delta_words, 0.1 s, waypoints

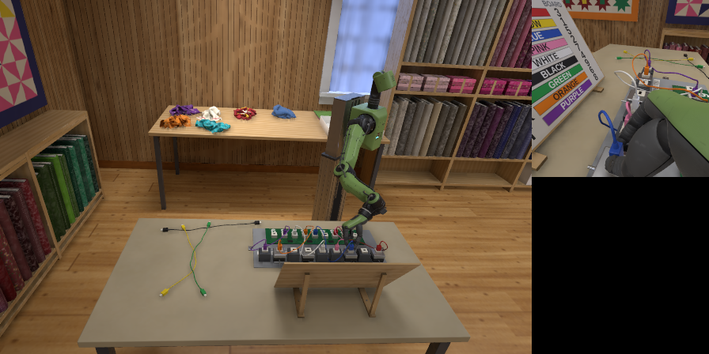R 416 882 1059, -2 85 -53, -100 -6 -6, 3, tips 18 35 124, 16 61 125, 7 45 63, -10 43 56. Base. Camera 1801, 3 47 88, 100 -6 0

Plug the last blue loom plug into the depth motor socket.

R left 2 down 15 tipaway 1 close 3t501532485i505468484m500500500r500499500 B500500501
